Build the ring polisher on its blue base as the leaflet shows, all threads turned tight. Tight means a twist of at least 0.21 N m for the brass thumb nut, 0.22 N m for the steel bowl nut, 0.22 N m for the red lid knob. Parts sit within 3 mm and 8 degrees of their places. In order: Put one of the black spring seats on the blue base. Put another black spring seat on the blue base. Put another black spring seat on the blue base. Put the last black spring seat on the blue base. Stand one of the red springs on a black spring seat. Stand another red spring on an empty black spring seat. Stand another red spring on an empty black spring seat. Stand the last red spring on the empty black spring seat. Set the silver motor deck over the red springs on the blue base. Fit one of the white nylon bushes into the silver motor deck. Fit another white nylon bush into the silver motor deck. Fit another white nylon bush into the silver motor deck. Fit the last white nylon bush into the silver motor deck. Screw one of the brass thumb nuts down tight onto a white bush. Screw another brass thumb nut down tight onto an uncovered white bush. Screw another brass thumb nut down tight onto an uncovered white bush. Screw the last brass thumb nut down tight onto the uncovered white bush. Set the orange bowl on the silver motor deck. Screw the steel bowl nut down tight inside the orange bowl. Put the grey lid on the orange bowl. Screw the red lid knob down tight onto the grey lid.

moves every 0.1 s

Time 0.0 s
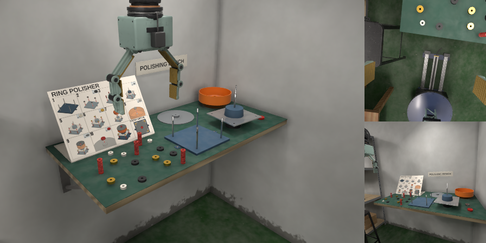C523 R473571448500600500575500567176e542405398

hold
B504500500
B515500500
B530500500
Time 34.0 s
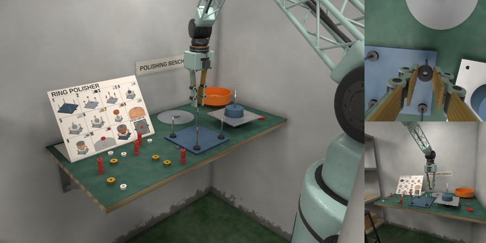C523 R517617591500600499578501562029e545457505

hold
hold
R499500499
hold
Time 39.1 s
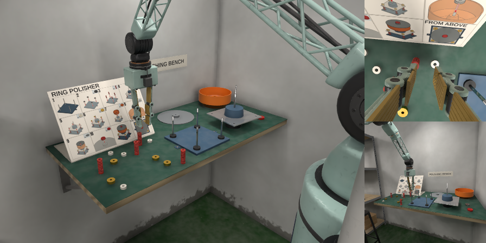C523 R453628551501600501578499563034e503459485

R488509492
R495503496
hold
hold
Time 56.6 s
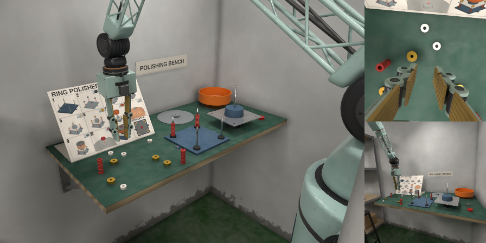C523 R436624509501600501578499562034e490446460

R466512463
R469512467
R474511472
R482508480
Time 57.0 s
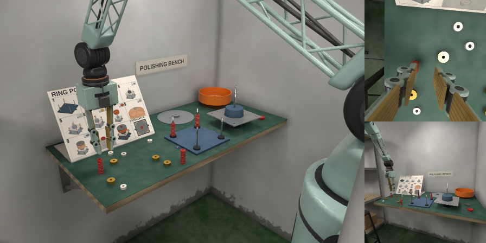C523 R423629494501600501578499562034e480450452

R489505488
R496502495
hold
hold
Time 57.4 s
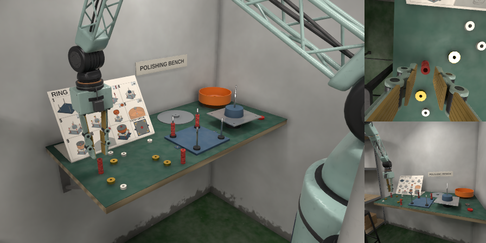C523 R420630491500600500578500562034e478451450

hold
R500505501
R500510501
R500517500
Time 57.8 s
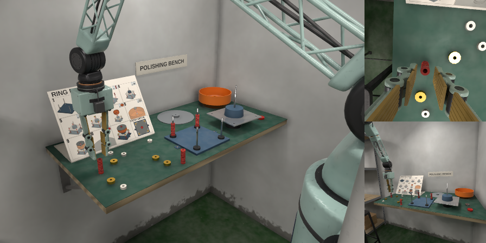C523 R420632491500600500578500562034e477453451

R500520500
R500518500
R500511500
R500505499
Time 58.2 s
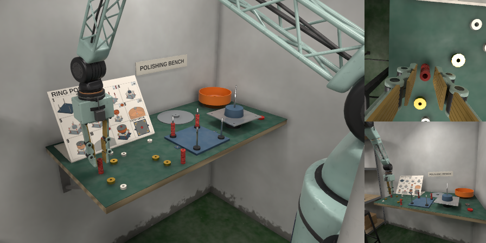C523 R420639491500600500578500562034e475458453

R500502500
hold
R500499500500500500474
R500500500
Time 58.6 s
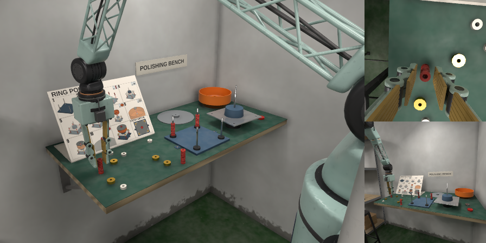C523 R420640491500600500578500562034e475458453

hold
hold
hold
hold
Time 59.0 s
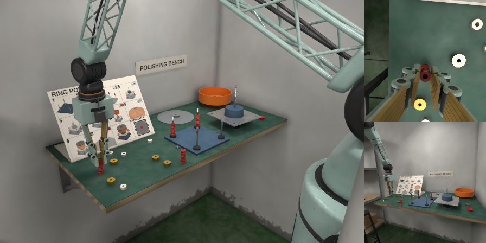C523 R420640491500600500578500562019e475458453

hold
hold
R505498502
R512495505
R523490510
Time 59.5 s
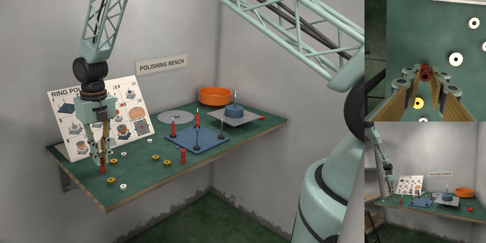C523 R422639492500600500578500562019e476457454

R532486515
R540482519
R545481521
R547481522
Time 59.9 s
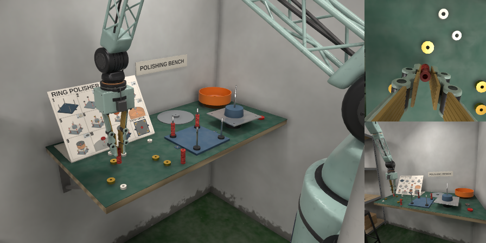C523 R439632500498600500578501562019e488447459

R546482522
R546482522
R546482522
R547482521
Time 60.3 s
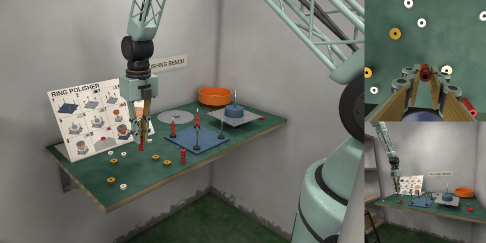C523 R459624509498600500578501562019e503438465

R546482522
R547482522
R547482522
R547484522
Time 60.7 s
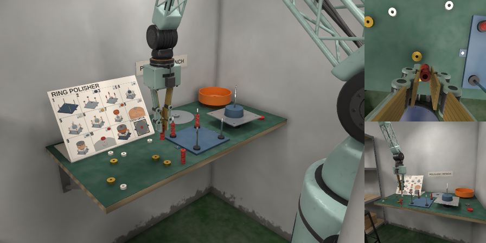C523 R480616519498600500578501562019e518431469

R547484523
R547485523
R546486522
R543488520
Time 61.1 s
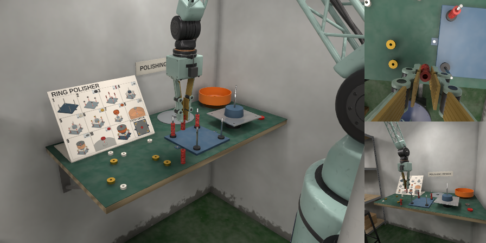C523 R501609528498600500578502562019e533426473

R538492518
R527498513
R515502508
R505502504
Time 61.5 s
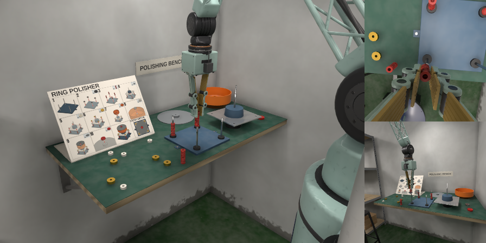C523 R513608534499600499578501562019e541424476

hold
hold
hold
R500505500
